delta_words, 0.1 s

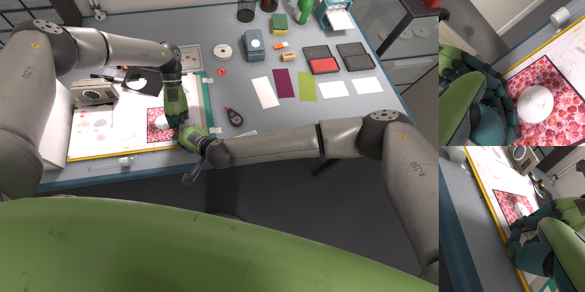R -96 681 293, -6 98 19, -74 -17 65, 0, tips 32 78 94, 29 110 122, 6 40 64, -10 38 59, -22 37 55. L -160 683 389, -4 99 -12, -13 11 98, 0, tips 17 -38 107, 19 -56 108, 6 -43 74, -10 -40 66, -22 -39 59. Camera 681, 0 92 40, 100 0 0

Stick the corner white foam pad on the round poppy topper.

R down 1 tipaway 0t500500500i500499500m500500500r500500500l501500501 L right 1 near 1t500500499i500500500m500500500r500500500l500500500
